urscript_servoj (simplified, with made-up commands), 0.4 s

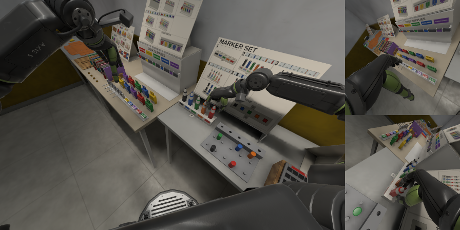R joints 106 78 -110 112 96 -49 -7, 450 -311 109, -1 -1 -100, 78 62 -1, 27, tips 15 26 124, 23 68 125, 6 68 125, -10 41 66, -22 39 59. L joints 100 28 -70 90 -114 96 -123, 555 98 300, 0 0 -100, -100 0 0, 96, tips 15 12 123, 21 -106 124, 4 -106 125, -13 -107 122, -28 -104 102. Torso joints 379. Base. Camera 99 -18 525, 64 -14 -75, -21 -98 0
right: servoj([1.8535, 1.3654, -1.9246, 1.9497, 1.6726, -0.8504, -0.1306])
right: rq_move(183)
right: set_thumb([0.015, 0.026, 0.124])
right: set_index([0.023, 0.068, 0.125])
right: set_middle([0.006, 0.068, 0.125])
right: set_ring([-0.010, 0.041, 0.066])
right: set_little([-0.022, 0.039, 0.059])
left: servoj([1.7404, 0.4825, -1.2184, 1.5778, -1.9909, 1.6817, -2.1452])
left: rq_move(0)
left: set_thumb([0.015, 0.012, 0.123])
left: set_index([0.021, -0.106, 0.124])
left: set_middle([0.004, -0.106, 0.125])
left: set_ring([-0.013, -0.107, 0.122])
left: set_little([-0.028, -0.104, 0.102])
set_torso([0.379])
set_base([0.000, 0.000, 0.0000])

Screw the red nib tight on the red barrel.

right: servoj([1.7248, 1.2146, -1.8019, 1.6289, 2.1867, -1.1474, -1.1126])
right: set_thumb([0.015, 0.025, 0.124])
right: set_little([-0.021, 0.039, 0.059])
left: servoj([1.7399, 0.4845, -1.2178, 1.5785, -1.9904, 1.6811, -2.1462])
set_base([0.000, 0.000, -0.0002])
